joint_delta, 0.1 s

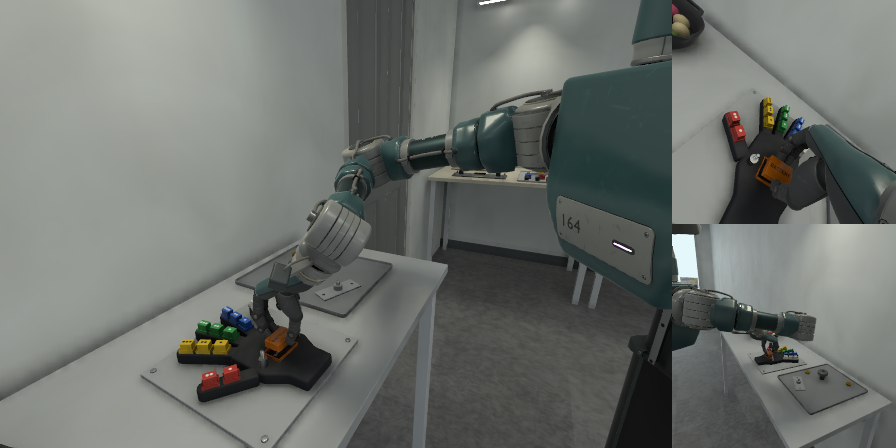R joints 76 40 -96 120 37 -98 112, 495 -106 64, 3 -1 -100, 86 -51 3, 25, tips 15 26 124, 24 66 125, 6 66 125, -10 42 56, -22 42 51. Torso joints 722. Base. Camera 385 355 407, 2 -95 -31, -100 -1 -3

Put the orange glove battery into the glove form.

R491499496491490509500485t501517495i499490497m500492497r500500501l500500500 B500500500
